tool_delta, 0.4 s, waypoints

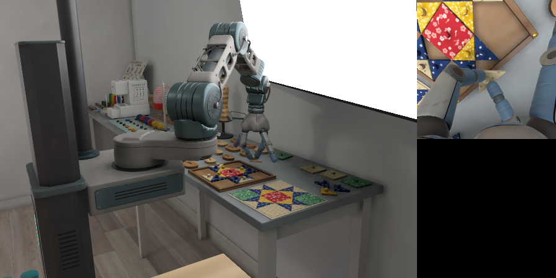R 157 402 1339, -6 100 -3, 87 7 49, 10, tips 0 -15 158, 122 0 140, 0 14 157, -121 0 141. Base. Camera 465, -1 24 97, 100 3 0

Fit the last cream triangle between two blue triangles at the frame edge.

R499491509501500500498t500501499i500500500m500498499r499500499 B500500500
